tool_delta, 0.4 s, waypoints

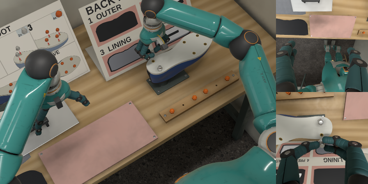R 6 1207 890, -1 100 0, -84 -1 -54, 7, tips 0 -14 130, 12 8 131, -12 11 131. L -246 1029 560, 0 100 0, 86 0 52, 126, tips 0 75 145, 12 -74 147, -12 -74 147. Base. Camera 1386, -3 85 52, 100 4 0

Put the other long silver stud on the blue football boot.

R501499527500500500493t500503499i500499500m500496498 L500500500
